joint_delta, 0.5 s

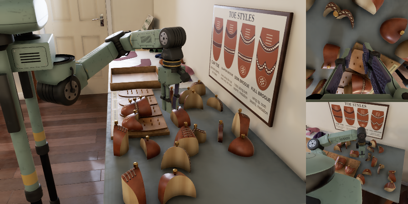R joints -49 104 72 119 69 99 -2, 609 -88 931, -1 0 -100, -95 -32 1, 26. Torso joints 593. Base. Camera 309 -907 1312, 25 89 -39, 96 -28 -1

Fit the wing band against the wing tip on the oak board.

R633489554351561503918500 B500500500
